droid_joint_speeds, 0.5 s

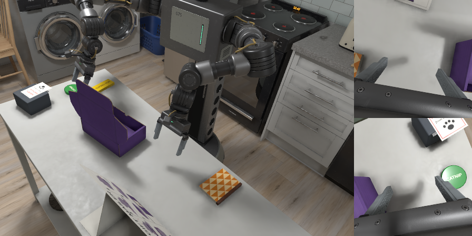R joints 105 33 -114 106 -71 -17 -1, 597 -274 120, 40 -13 -91, -30 -95 0, 96. L joints 108 35 -119 98 -59 -4 -33, 616 280 120, 32 -3 -95, -8 -100 0, 110. Torso joints 676. Camera 1252 735 918, -63 -42 -65, -61 79 8

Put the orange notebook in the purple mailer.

[0.05, 0.43, -0.15, 0.20, -0.02, -0.14, 0.13, 0.13, 0.12, 0.47, -0.15, -0.08, -0.01, 0.23, -0.64, 0.00, -0.001]
